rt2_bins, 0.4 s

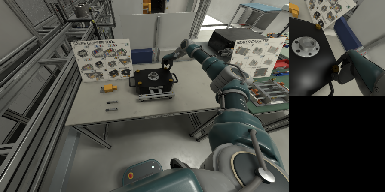R 689 -372 955, -1 2 -100, 86 51 1, 17, tips 14 23 124, 15 67 126, 6 44 73, -10 41 65, -21 40 59. Base. Head -17 52. Camera 126 -27 1422, 59 -18 -79, -29 -96 0

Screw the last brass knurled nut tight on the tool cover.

0 128 128 128 128 128 128 235 114 134 128 142 122 128 128 128 128 128 128 128 128 128 128 128 128 128 128 128
